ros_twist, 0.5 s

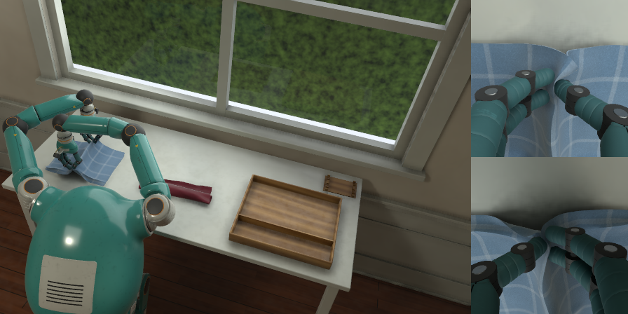R 399 226 64, 1 1 -100, 16 99 1, 0, tips 0 -11 145, 12 4 146, -12 5 147. L 580 201 65, 0 1 -100, -17 -99 -1, 1, tips 0 13 146, 12 -3 147, -12 -7 147. Base. Camera -901 -523 1403, 74 3 -67, 11 -99 8

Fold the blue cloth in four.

right_twist: {linear: {x: 0.029, y: -0.054, z: 0.194}, angular: {x: -0.04, y: 0.00, z: 0.40}}
right_gripper: {position: 0.000}
right_thumb: {thumb_x: 0.000, thumb_y: 0.000, thumb_z: 0.000}
right_index: {index_x: 0.000, index_y: 0.000, index_z: 0.000}
right_middle: {middle_x: 0.000, middle_y: 0.000, middle_z: 0.000}
left_twist: {linear: {x: 0.018, y: 0.015, z: 0.193}, angular: {x: -0.04, y: -0.01, z: 0.40}}
left_gripper: {position: 0.000}
left_thumb: {thumb_x: 0.000, thumb_y: 0.000, thumb_z: 0.000}
left_index: {index_x: 0.000, index_y: 0.000, index_z: 0.000}
left_middle: {middle_x: 0.000, middle_y: 0.000, middle_z: 0.000}
cmd_vel: {linear: {x: 0.000, y: 0.000}, angular: {z: 0.000}}
